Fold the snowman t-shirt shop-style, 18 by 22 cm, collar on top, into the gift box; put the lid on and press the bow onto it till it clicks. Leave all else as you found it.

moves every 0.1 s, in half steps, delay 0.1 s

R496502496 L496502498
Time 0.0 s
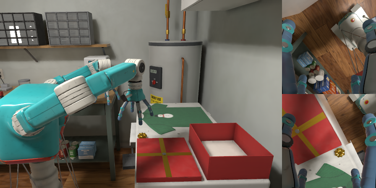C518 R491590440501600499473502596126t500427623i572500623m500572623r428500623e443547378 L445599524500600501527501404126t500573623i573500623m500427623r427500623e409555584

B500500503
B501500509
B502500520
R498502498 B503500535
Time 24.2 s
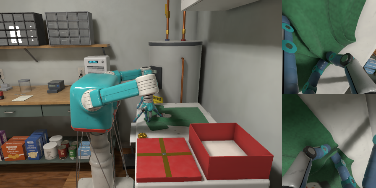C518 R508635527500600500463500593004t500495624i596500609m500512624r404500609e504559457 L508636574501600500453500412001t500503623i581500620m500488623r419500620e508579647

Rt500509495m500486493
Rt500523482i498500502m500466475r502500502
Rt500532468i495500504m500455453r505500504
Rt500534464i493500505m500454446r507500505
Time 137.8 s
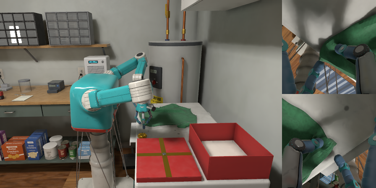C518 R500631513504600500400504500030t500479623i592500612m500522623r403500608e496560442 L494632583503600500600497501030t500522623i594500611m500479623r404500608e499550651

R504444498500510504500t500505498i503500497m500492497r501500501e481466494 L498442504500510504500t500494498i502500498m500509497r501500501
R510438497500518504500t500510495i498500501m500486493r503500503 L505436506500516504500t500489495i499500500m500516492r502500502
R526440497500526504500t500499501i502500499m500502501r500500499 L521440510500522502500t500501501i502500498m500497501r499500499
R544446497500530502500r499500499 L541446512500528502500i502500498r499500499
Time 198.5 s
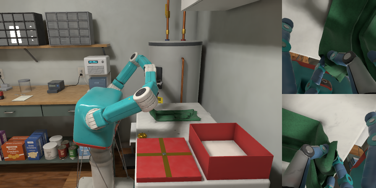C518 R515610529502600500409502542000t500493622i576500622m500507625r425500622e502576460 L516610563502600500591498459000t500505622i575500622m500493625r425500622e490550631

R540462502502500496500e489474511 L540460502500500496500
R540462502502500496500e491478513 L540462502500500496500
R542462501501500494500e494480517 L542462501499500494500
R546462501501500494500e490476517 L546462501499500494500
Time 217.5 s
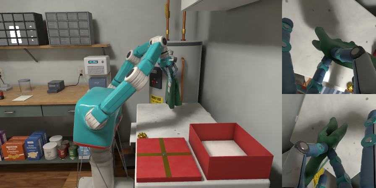C518 R545565531537593505410535526000t500489620i580500620m500502624r424500622e492556478 L544565564537593495590463476000t500513621i575500622m500500623r425500622e484544619

hold
hold
hold
hold
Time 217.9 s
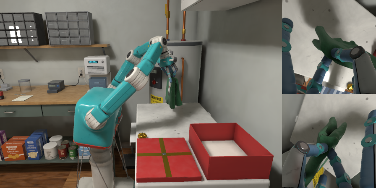C518 R545565531537593505410535526000t500489620i580500620m500502624r424500622e492556478 L544565564537593495590463476000t500513621i575500622m500500623r425500622e484544619

hold
hold
hold
hold
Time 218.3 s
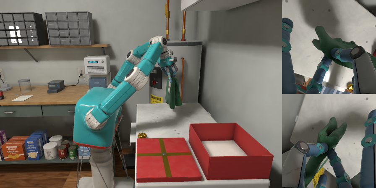C518 R545565531537593505410535526000t500489620i580500620m500502624r424500622e492556478 L544565564537593495590463476000t500513621i575500622m500500623r425500622e484544619

hold
hold
hold
hold
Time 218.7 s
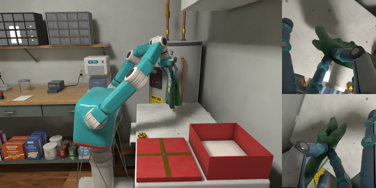C518 R545565531537593505410535526000t500489620i581500620m500502624r424500622e492556478 L544565564537593495590463476000t500513621i575500622m500500623r425500622e484544619

R496482500500500498500 L496484500500500498500
R494470501502500496500 L494470501500500496500
R494464501501500494500 L494464501499500494500
R494464501499500494500 L494464501501500494500
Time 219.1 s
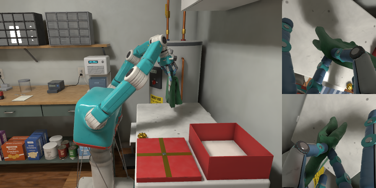C518 R544562531539592506410536526000t500489620i581500620m500502624r424500622e490554480 L544561564539592495589461476000t500513621i575500622m500500623r425500622e483543618

R496466500499500494500 L496466500501500494500
R496468500 L496468500
R496478498 L496480500500498498500
R498492500500500498500
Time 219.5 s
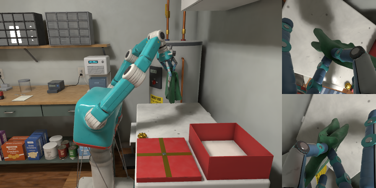C518 R544555531542591506412539526000t500489620i581500620m500502624r424500622e488552483 L544555564542591495588458476000t500513621i575500622m500500623r425500622e482543615

L498496500500500498500
hold
R496496500
hold
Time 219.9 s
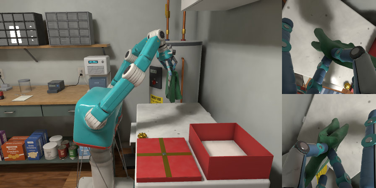C518 R544555531542590506412539526000t500489620i581500620m500502624r424500622e488552483 L543555564542590495587458476000t500513621i575500622m500500623r425500622e481543615

hold
hold
hold
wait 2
B499500502
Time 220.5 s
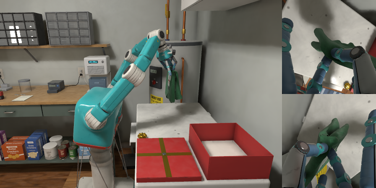C518 R544555531542590506412539526000t500489620i581500620m500502624r424500622e488552483 L544555564542590495587458476000t500513621i575500622m500500623r425500622e481543615

B496500507
B491500517
B485500527
B480500536
